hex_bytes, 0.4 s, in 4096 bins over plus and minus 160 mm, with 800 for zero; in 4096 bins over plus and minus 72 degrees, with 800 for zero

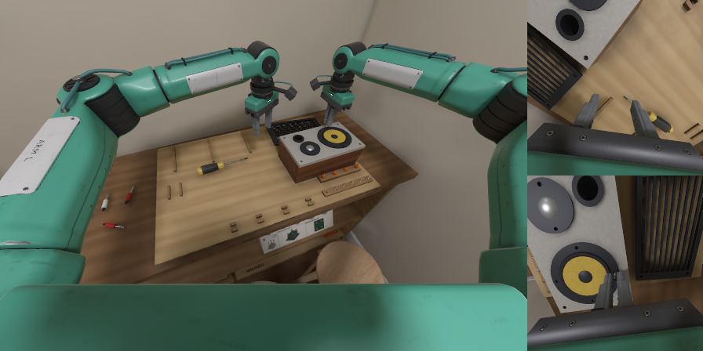R 247 388 585, -1 100 0, -36 0 93, 8. L -4 371 516, 0 100 0, -62 0 -78, 52. Base. Head 0 50. Camera 538, 0 77 63, 100 0 0

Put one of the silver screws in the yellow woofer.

80180483B800800800FFF8048027FD80080080086F800800800800800
